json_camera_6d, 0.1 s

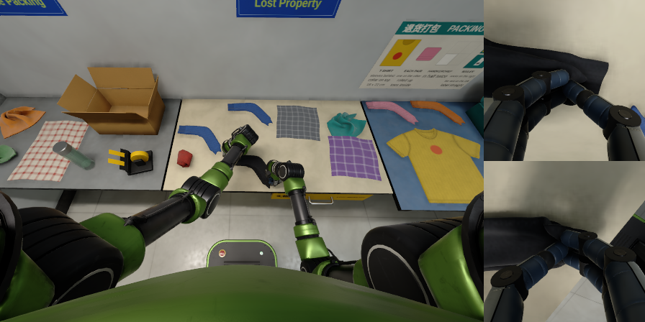R 146 94 948, 0 46 89, 55 74 -39, 0, tips 0 -5 146, 12 5 148, -12 5 147. L -48 -16 1007, 0 40 92, -100 -3 1, 0, tips 0 7 146, 12 -4 147, -12 -4 148. Base. Head 0 62. Camera 1712, 0 -47 -88
{"right": {"position": [0.146, 0.094, 0.948], "rotation": [0.832, -0.492, 0.256, 0.555, 0.737, -0.387], "gripper": 0.000, "thumb": [0.000, -0.005, 0.146], "index": [0.012, 0.005, 0.148], "middle": [-0.012, 0.005, 0.147]}, "left": {"position": [-0.048, -0.016, 1.007], "rotation": [-0.031, 0.915, -0.403, -1.000, -0.028, 0.013], "gripper": 0.000, "thumb": [0.000, 0.007, 0.146], "index": [0.012, -0.004, 0.147], "middle": [-0.012, -0.004, 0.148]}, "base": [0.000, 0.000, 0.000], "head": [0.000, 1.084]}

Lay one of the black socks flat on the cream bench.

{"right": {"position": [0.145, 0.096, 0.951], "rotation": [0.832, -0.492, 0.256, 0.555, 0.737, -0.387], "gripper": 0.000, "thumb": [0.000, -0.001, 0.142], "index": [0.012, 0.002, 0.145], "middle": [-0.012, 0.003, 0.144]}, "left": {"position": [-0.048, -0.014, 1.009], "rotation": [-0.031, 0.915, -0.403, -1.000, -0.028, 0.013], "gripper": 0.000, "thumb": [0.000, 0.003, 0.142], "index": [0.012, -0.003, 0.144], "middle": [-0.012, -0.001, 0.144]}, "base": [0.000, 0.000, 0.000], "head": [0.003, 1.083]}
